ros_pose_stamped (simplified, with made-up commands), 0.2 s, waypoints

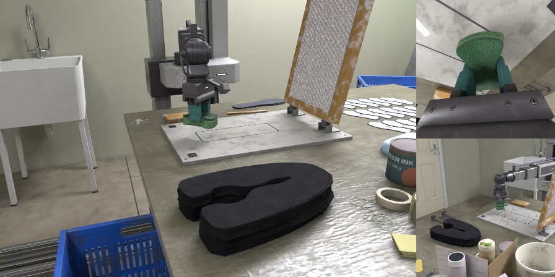R 632 -121 87, 0 0 -100, 65 -76 0, 35. Base. Camera 1616 -385 387, -90 26 -35, 29 96 -3
pose: {position: {x: 0.6325, y: -0.1211, z: 0.0869}, orientation: {x: 0.939, y: 0.344, z: 0.001, w: 0.000}}
gripper: {position: 0.0349}
base: {forward: 0.0000, left: 0.0000, turn_left: 0.000}

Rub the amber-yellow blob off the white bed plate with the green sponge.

pose: {position: {x: 0.5943, y: -0.1428, z: 0.0869}, orientation: {x: 0.939, y: 0.344, z: 0.001, w: 0.000}}
gripper: {position: 0.0327}
